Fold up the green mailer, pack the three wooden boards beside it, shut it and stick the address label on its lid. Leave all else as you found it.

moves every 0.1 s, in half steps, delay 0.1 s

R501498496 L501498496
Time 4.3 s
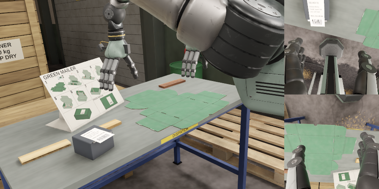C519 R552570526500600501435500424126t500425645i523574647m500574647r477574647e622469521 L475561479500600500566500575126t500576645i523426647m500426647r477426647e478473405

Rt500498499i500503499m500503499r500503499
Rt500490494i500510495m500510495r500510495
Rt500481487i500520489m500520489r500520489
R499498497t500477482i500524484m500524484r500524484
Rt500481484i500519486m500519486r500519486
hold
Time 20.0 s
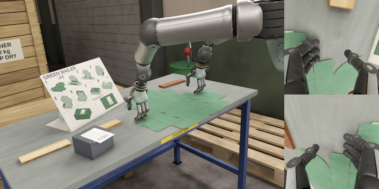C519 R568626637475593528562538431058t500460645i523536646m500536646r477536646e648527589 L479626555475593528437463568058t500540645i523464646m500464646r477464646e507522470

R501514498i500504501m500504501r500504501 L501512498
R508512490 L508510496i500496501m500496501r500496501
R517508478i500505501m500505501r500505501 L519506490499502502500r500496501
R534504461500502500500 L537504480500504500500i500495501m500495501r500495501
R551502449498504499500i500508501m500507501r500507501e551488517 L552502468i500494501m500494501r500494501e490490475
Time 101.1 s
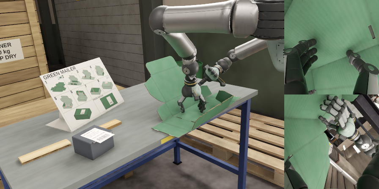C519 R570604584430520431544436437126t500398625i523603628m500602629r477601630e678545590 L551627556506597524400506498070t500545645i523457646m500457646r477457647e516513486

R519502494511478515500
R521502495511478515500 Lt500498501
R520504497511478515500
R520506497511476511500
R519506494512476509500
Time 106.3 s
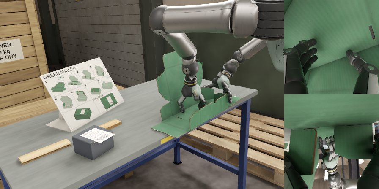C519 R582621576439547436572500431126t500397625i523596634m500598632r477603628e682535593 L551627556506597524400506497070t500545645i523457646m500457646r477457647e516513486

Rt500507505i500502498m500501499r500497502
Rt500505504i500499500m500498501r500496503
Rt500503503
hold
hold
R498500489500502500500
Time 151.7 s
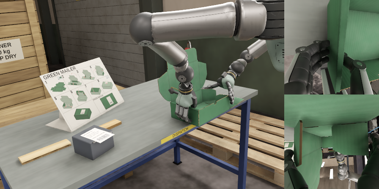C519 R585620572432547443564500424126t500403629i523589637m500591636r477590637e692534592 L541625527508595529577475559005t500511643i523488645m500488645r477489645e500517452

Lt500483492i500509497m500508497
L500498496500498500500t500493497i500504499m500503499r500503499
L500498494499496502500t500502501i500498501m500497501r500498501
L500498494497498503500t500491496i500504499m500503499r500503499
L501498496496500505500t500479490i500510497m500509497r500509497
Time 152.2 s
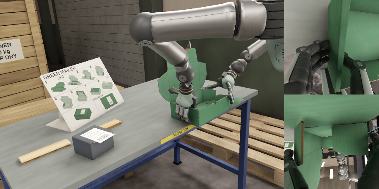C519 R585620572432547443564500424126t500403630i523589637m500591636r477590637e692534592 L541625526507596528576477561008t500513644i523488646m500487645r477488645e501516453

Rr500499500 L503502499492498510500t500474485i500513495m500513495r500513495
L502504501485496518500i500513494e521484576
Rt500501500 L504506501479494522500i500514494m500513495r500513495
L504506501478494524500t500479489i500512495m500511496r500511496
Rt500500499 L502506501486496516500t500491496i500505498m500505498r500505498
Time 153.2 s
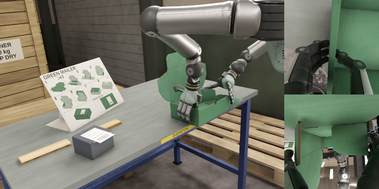C519 R585620572432547443564500424126t500403629i523589637m500591636r477591636e692534592 L542626527487598512575501566008t500513644i523487645m500487645r477487645e508513474

Rr500498501 Lt500507500i500493501m500493501r500493501
Lt500510501i500493501m500492501r500492501
Rt500499500 Lt500508501m500495501r500495501
Lt500505501
Rt500500501 L497494501501500496500t500502501
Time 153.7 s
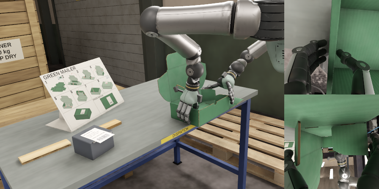C519 R585620572432547443565500424126t500402629i523589637m500591636r477591636e692534592 L542626527487598512575501566024t500522644i523480646m500480646r477480646e508513474

Rr500498501 L495484502504502491500
L492460504504502491500
L496438500501502492500
L500428500503502493500t500498499i500501500
L504430501505500491500t500499500i500500501
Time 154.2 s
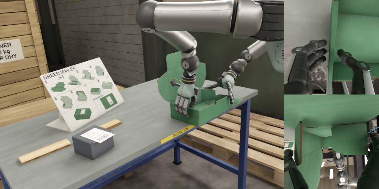C519 R585620572432547443565500424126t500402630i523589637m500591636r477590636e692534592 L541614528495599515576494565025t500522645i523479646m500480646r477480646e505506466

Rt500501500 L509444505512502485500t500498500i500501500
Rr500499501 L513462511517504477500t500496499i500502500m500501500r500502500
L513478511518504475500t500500501i500501500m500500501r500500501
L512486507516504480500t500501500
L509492504509502488500i500499500
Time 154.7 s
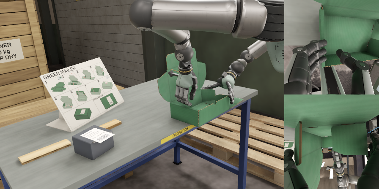C519 R585620572433547443565500424126t500403630i523589637m500591636r477590636e692534592 L544604531513595528575472560023t500521645i523481647m500480647r477480647e501506451

L504496501504500495500t500501500
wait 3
Rt500499500
hold
L500500496
hold
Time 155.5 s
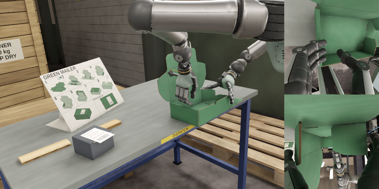C519 R585620572432547443565500424126t500402629i523589637m500591636r477590637e692534592 L544604531515594529574469560024t500521645i523480647m500480647r477480647e500507449

Rt500501500 L501500498
hold
hold
L501506496
L501514496
L500520496
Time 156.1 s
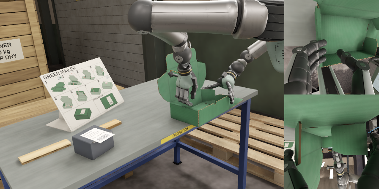C519 R585620572432547443565500424126t500403629i523589637m500591636r477590637e692534592 L544606531515594529574469560024t500521645i523480647m500480647r477480647e500508449

L500526494498498499500
L500524494r500499500
L502524494m500499500r500495501e501508509
Rr500500501 L504522495
Rr500501500 Lm500495502r500491504
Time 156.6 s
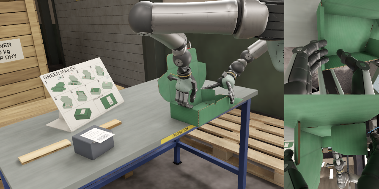C519 R585620572432547443565500424126t500403629i523589637m500591636r477590637e692534592 L543609530515595528574470561020t500521645i523481646m500484645r477487643e500509451

L504518495r500489505
Lm500494503r500488505
Rr500499499 Li500498501m500493503r500486505
L504516495t500502500i500497501m500491503r500484506
L505500498496498505500t500503500i500495501m500489503r500481506
L504480501488498510500t500501500i500496501r500481506
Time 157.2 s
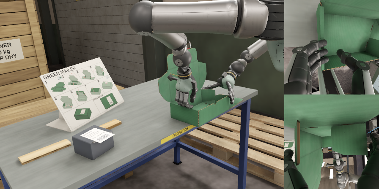C519 R585620572432547443564500424126t500403629i523589637m500591636r477590636e692534592 L544608530514595528574471561022t500522645i523480647m500482646r477485645e501508453

L496476499484498513500t500504500i500496500m500488502r500479503
Rt500498499i500502499m500502499r500502499 L490482492484498515500t500501500i500500499m500500499r500491500
Rt500496497i500507495m500506496r500507496 L488496487484498515500t500504500i500498499m500501499r500502498
Ri500508495 L489512485484498515500t500502500m500503499r500508498
R512494507 L494532493484498515500t500506500i500495500m500498499r500504498
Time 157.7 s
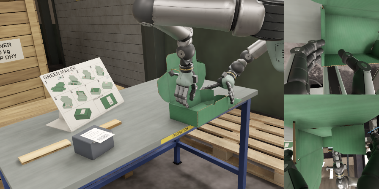C519 R585620572432547443564500424126t500401628i523593635m500595634r477594633e692534592 L542606529501599513575490566034t500526645i523476646m500473647r477468648e505502465

R526490522t500500499m500501499r500502499 L502550501484498515500t500502500i500498500m500500499r500504499
R534486530t500501501 L507558505488498510500t500505500i500496500m500497500r500499499
R536484530i500501499m500499501r500499501 L507556505t500501500i500499500m500499500r500500499
R525488520t500504504i500497501m500495502r500494503 L506548500t500504500i500496500m500496500r500496500
R514494509t500507506i500493504m500492505r500491506 L506542500t500501500i500499500m500499500r500499500e507524515
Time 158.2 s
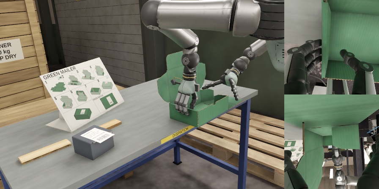C519 R593617579432547443564500423126t500400628i523597632m500596633r477596633e697531591 L542620529493600502574504567041t500530645i523471646m500471647r477471646e510510477

R510496508t500510508i500490506m500490507r500489507 L506534502t500504500i500496500m500496500r500496500
R517494513t500512509i500489507m500489508r500489508 L505526504t500502500i500499500m500499500r500499500
R520492516t500512509i500490507m500488508r500488508 L505518504t500505500i500496500m500496500r500496500
R522492517t500511508i500489507m500488507r500488507 L504514501t500507500i500494500m500494500r500494500
R520492516t500511507i500489506m500488504r500488504e502490501 L504512500m500494500
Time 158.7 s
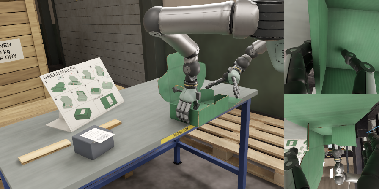C519 R597616582432547443564500424126t500414639i523583641m500580643r477580643e700529591 L543628531493600502574504567049t500534645i523467646m500467647r477467646e512514480

R520494516t500512505i500488504m500488502r500488502e499490502 L504510500t500505500
R520494516t500512504i500489503m500490501r500489501 L503512499t500506501
R519494518i500491501m500491500r500490500 Lt500508501
R519494518t500505500i500491500m500491500r500490500 Lt500510501
R522494517t500505500i500491500m500490500r500490500 Lt500511501
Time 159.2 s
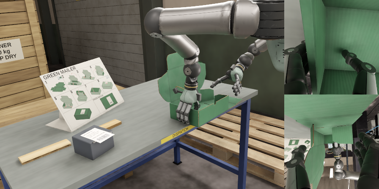C519 R602614587432547443564500424116t500429645i523566647m500562647r477561647e702527590 L544628531494600504574502567053t500534644i523463646m500462647r477463646e512515480

R521494518t500508499i500490500m500489500r500490500 Lt500512502
R519492518t500510500i500490500m500489500r500489500 Lt500513502
R517492517t500511500i500489500m500489500r500489500 Lt500514502
R513494518t500510500i500489500m500489500r500489500 Lt500515502
R504498518501500496500t500510499i500489500m500489500r500489500 Lt500515502
